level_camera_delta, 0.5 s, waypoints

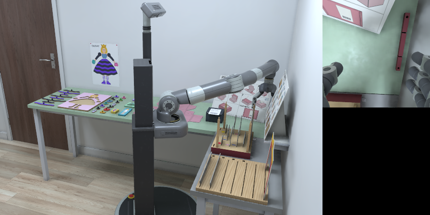R 716 713 1942, -1 100 0, 95 1 -33, 128, tips 0 -77 176, 30 75 178, 0 74 178, -30 74 178. Base. Camera 858, 0 35 94, 100 0 0

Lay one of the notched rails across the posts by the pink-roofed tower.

R531611494500500499501t500499500i500500500m500500500r500500500
